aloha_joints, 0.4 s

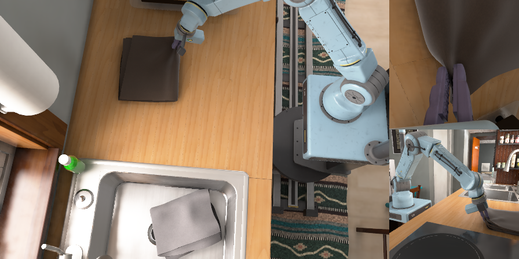R joints 33 48 26 85 -14 36 57, 696 -141 958, 39 18 -90, 90 12 41, 6. Torso joints 539. Base. Camera 569 486 2057, 3 -27 -96, -100 -9 0
[0.575, 0.833, 0.458, 1.481, -0.242, 0.629, 1.000, 0.09, 0.539, 0.000, 0.000, 0.000]

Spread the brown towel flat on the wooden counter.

[0.714, 0.778, 0.500, 1.622, -0.212, 0.577, 0.917, 0.00, 0.539, 0.000, 0.000, 0.000]
